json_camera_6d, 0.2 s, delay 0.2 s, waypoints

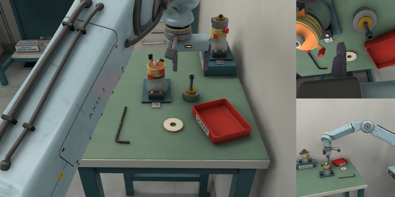R 80 -88 785, 4 80 59, 100 -1 -5, 71. Camera 504, -4 -80 -60
{"arm": {"position": [0.080, -0.088, 0.785], "rotation": [0.034, -0.595, 0.803, 0.998, -0.015, -0.053], "gripper": 0.071}}

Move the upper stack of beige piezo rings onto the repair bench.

{"arm": {"position": [-0.001, -0.128, 0.780], "rotation": [0.037, -0.591, 0.806, 0.999, -0.009, -0.052], "gripper": 0.072}}
